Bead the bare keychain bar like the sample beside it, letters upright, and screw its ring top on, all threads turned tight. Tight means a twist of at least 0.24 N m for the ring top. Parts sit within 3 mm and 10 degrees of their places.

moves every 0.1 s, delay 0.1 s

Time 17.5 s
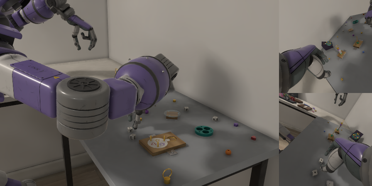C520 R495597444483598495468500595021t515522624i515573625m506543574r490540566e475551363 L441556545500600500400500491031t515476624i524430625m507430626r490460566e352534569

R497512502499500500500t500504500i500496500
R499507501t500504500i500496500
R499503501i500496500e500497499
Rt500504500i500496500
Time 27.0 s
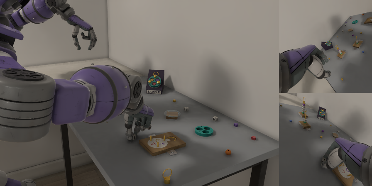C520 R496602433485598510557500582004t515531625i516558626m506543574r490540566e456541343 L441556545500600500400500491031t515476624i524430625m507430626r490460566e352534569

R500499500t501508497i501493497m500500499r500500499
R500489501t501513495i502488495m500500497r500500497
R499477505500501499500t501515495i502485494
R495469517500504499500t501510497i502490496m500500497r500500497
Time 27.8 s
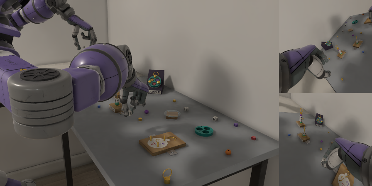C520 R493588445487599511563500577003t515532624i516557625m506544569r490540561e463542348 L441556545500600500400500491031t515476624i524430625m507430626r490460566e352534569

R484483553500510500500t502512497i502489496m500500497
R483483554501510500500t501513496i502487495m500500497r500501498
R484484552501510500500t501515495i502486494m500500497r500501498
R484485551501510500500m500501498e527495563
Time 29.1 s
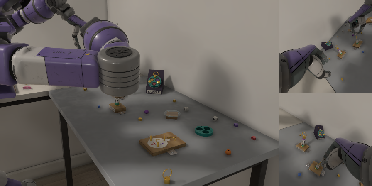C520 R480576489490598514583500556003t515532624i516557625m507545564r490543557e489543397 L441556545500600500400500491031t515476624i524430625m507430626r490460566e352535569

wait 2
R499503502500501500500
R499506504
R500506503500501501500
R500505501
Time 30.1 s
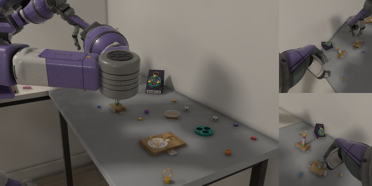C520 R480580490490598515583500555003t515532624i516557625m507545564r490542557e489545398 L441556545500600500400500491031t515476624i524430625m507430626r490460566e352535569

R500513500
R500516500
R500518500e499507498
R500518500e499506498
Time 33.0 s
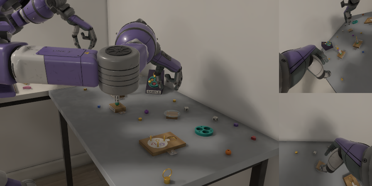C520 R529579475502598518599501483023t515520624i515573626m506543574r490540566e489542397 L441556545500600500400500491031t515476624i524430625m507430626r490460566e352534569

R546509487500519499500
R546510487500519499500
R546510488500519499500
R545512488500519499500
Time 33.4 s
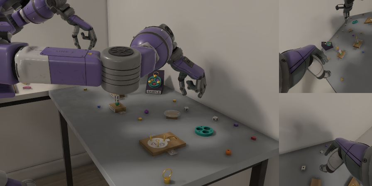C520 R549583469507598516590501456023t515520624i515573626m506543574r490540566e490544403 L441556545500600500400500491031t515476624i524430625m507430626r490460566e352534569

R540518490500518499500
R534526491500517499500
R521528495500512499500e497507526
R509523499500506499500
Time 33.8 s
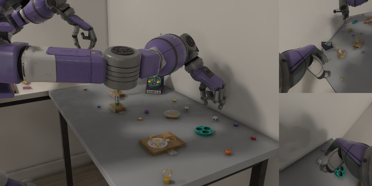C520 R565592464511598514576501435023t515521624i515573626m506543574r490540566e489546416 L441556545500600500400500491031t515476624i524430625m507430626r490460566e352534569

R503513500
hold
R500501500
hold
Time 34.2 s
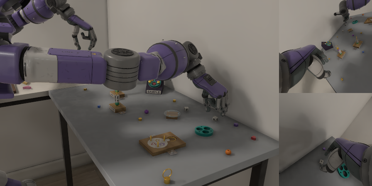C520 R566596464512598514574500433023t515521624i515573626m506543574r490540566e489548420 L441556545500600500400500491031t515476624i524430625m507430626r490460566e352535569

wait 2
R501507501500499500500t500505500i500493499
R502514501
R502516501499499500500i500494500
R502512500499499500500t500504500i500496500
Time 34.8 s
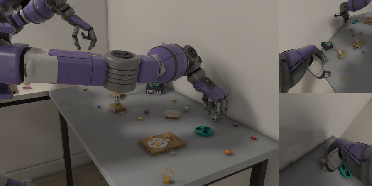C520 R567600465512598514575500434016t515525624i515568625m506543574r490540566e488549420 L441556545500600500400500491031t515476624i524430625m507430626r490460566e352535569

R501507500t500504500i500496500
R500502500i500495500
Rt500504500i500495500
Rt500504500i500495500
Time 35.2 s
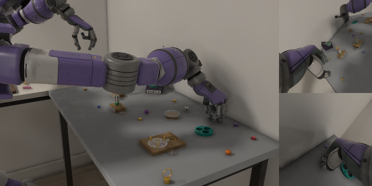C520 R567602465512598513575500434010t515528624i515563625m506543574r490540566e488551421 L441556545500600500400500491031t515476624i524430625m507430626r490460566e352535569

Rt500504500i501495500
Rt500504500i501495500
Rt500504500i501495500
Rt500503499i500497499
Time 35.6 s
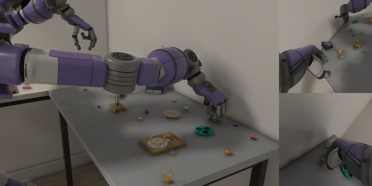C520 R567602465512598513575500434004t515532625i516559626m506543574r490540566e488551421 L441556545500600500400500491031t515476624i524430625m507430626r490460566e352535569

R500499500t501508498i501492497m500500498r500501498
R499490501t501513496i502487495m500500497r500500497
R496479502500499500500t501514495m500500497
R488472504500494500500t501515495i502486495m500500497r500500497 L500500500
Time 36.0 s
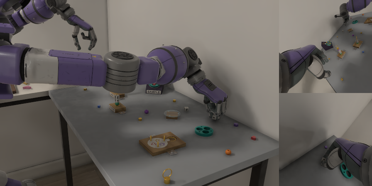C520 R567600465512598513576499434002t515533624i516557625m506544572r490540564e488550421 L441556545500600500400500491031t515476624i524430625m507430626r490460566e352535569

R478472505500489500500m500500497r500500497
R468477507500485500500m500500497e504491465
R462485509500483501500m500500497r500501497e502493467
R459491510500482501500
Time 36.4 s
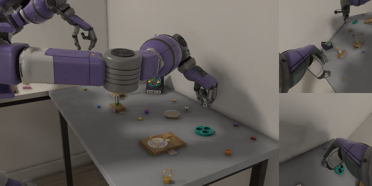C520 R556589468510598515586499448002t515534624i516557625m506544569r490540560e490546411 L441556545500600500400500491031t515476624i524430625m507430626r490460566e352535569

R459492511500481501500m500500497r500501497
R460493511500482501500
R459492511500481501500
R459493511500482501500m500500497r500501498
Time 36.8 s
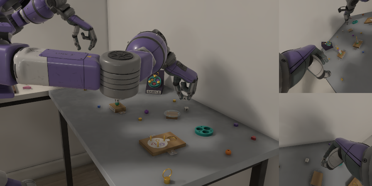C520 R541586472506598516595499469002t515534624i516557625m506544566r490541557e490545400 L441556545500600499400500491031t515476624i524430625m507430626r490460566e352534569

R458493511500481501500e499494488
R460493511500482501500e499494489
R460492511500481501500
R460491511500482501500
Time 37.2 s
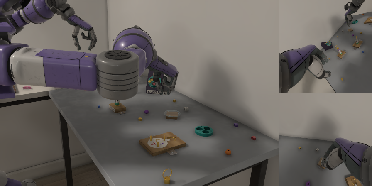C520 R522582477501598517600499499002t515534624i516557625m506544563r490542556e489544394 L441556545500600500400500491031t515476624i524430625m507430626r490460566e352535569

R460492510500482501500
R459492511500482501500
R459492511500481501500
R460492511500481501500
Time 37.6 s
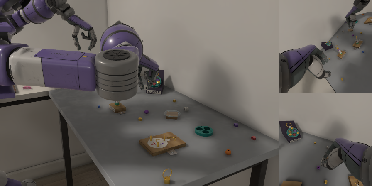C520 R504579482496598517597500525002t515534624i516557625m506544563r490542556e489543392 L441556545500600500400500491031t515476624i524430625m507430626r490460566e352535569

R460492511500482501500e501494503
R459492512500482501500
R461494511500483500500
R471499508500487500500
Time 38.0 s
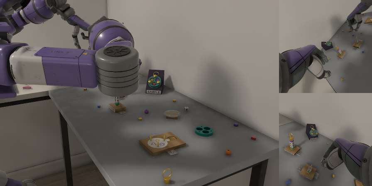C520 R487575487491598515587500550002t515534624i516557625m506544563r490542556e489541394 L441556545500600500400500491031t515476624i524430625m507430626r490460566e352535569

R481504505500491501500
R491504502
R497502501
hold
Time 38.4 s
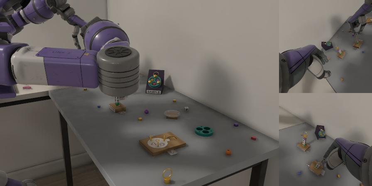C520 R480576488489598514581500559002t515534624i516557625m506544563r490542556e489542396 L441556545500600500400500491031t515476624i524430625m507430626r490460566e352535569

R500500500
hold
R500500500
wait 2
R500503502
R501505504
R501506504500501499500
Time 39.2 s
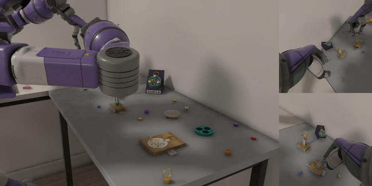C520 R480577489489598514581501559002t515534624i516557625m506544563r490542556e489543396 L441556545500600500400500491031t515476624i524430625m507430626r490460566e352535569

R500505502
R500505500
R500507500
R500508500
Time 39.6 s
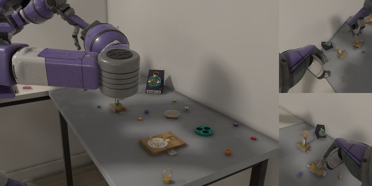C520 R480579490490599514581500558002t515534624i516557625m506544563r490542556e489544397 L441556545500600500400500491031t515476624i524430625m507430626r490460566e352535569

R500510500
R500514500
R500518500
R500514500e499505498
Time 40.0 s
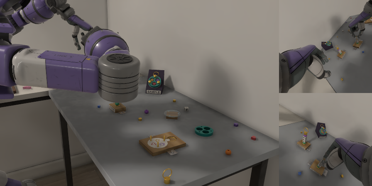C520 R480583490490599514581500558002t515534624i516557625m506544563r490542556e489546397 L441556545500600500400500491031t515476624i524430625m507430626r490460566e352535569

R500507500t503514496m500501500r500501500e500500498
hold
R500501500
hold
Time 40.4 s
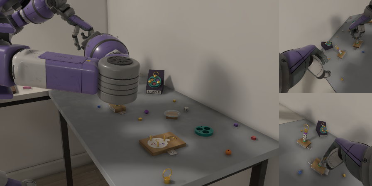C520 R480587490490598514581500558002t516534624i516557625m506545563r490543555e489548397 L441556545500600500400500491031t515476624i524430625m507430626r490460566e352535569

hold
Rt501510497i502489496
Rt500504499i500496499 L502501499
Rt500499500i500501500 L509504492500498500500
R500497500t500499500i500501500 L518509483500496500500
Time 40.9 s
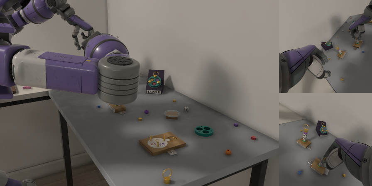C520 R480587490490599514581500558003t516533624i516557626m506545563r490543556e489548397 L441556545500600500400500491031t515476624i524430625m507430626r490460566e352535569

R500486500t500498500i500502500 L528513473500495500500
R501475497t500498500i499502500 L534516468500495500500
R505466489500498500500t500494500i499507500m500499502r500499502 L537517465500494500500e557499498
R509464478499497499500t499490500i499512500m500501504r500499505 L537517464500494500500e557498494
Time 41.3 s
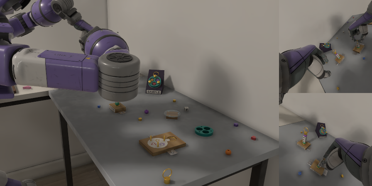C520 R480583490490599514581500558006t516531624i516559626m506545563r490543556e489545397 L450560536500600499401500485031t515476624i524430625m507430626r490460566e367535571

R514470466498496498500t500492500m500499506r500499505 L538517463501494500500e557500491
R518480457497495498500t500496500m500499504r500499505 L537518464501494499500e557503485
R520486453497495498500t500499500m500497505r500499505 L537518465500493499500e555505481
R519488453497495498500m500499504r500499504 L537517464500493500500e553504477
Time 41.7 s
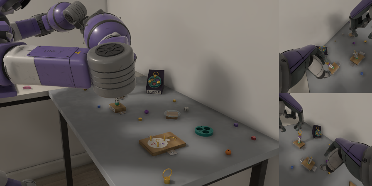C520 R485570479492599512579499562020t515522625i515571626m506544568r490542560e486538382 L465567521499600500403499477031t515476624i524430625m507430626r490460566e392535566

R519489453497495498500m500499503r500499503 L537517464500494500500e551506473
R520487453497494498500m500500502r500499502 L538517464500494499500e548505469
R520489453497494498500m500501502 L537518465500494499500
R520487452498495498500 L538517465500494499500
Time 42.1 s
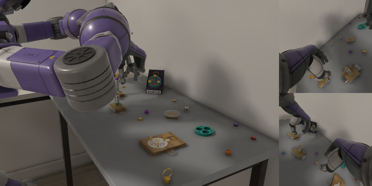C520 R494565456494600506573500569020t515522625i515572626m507542572r490540565e476537363 L483576504499600500406499466031t515476624i524430625m507430626r490460566e413537555

R520489452497495498500 L537520465500494500500
R520489452497494497500 L536522465500494500500
R519490454497494497500 L532527469500494499500e527510463
R518489456498495498500 L527531474500494499500
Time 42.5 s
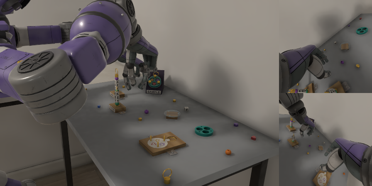C520 R502560436497600503567500574021t515522625i515572626m507543574r490540566e464536349 L498584489499600500409499458031t515476624i524430625m507430626r490460566e430541538

R514491466498496498500 L517529485500496499500
R509494477 L507523494
R504498489499499499500 L502513500
hold
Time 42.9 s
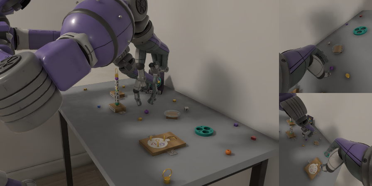C520 R508556421500600501563500578021t515522625i515572626m507543574r490540566e457536343 L506595481499600500412499452031t515476624i524430625m507430626r490460566e436546528

L500501500
hold
hold
hold
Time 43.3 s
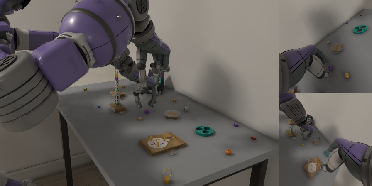C520 R508556420501600500562499578021t515522625i515572626m507543574r490540566e456536343 L506597481500600500412500453031t515476624i524430625m507430626r490460566e435548528

Rt499499500i500501500 L499487501500501500500
R500500502 L496473504500503500500
R495502512500502501500t500499500 L488463512500505500500e491480518
R490506525501504502500 L478462521500505500500e483478529
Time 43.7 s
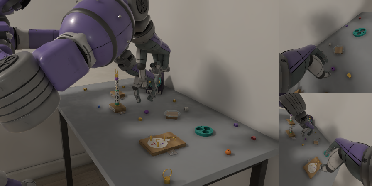C520 R508556421500600500563500578022t515521625i515573626m507543574r490540566e456536343 L505590482500600500411500455031t515476624i524430625m507430626r490460566e435545529

R484509538502506502500 L470468529500506500500e476483535
R481511546502508502500 L465476534500506501500e468489540
R479511550502509502500 L462481537500506501500e462492541
R478511551503509503500e531499531 L462484537500506501500e459493538
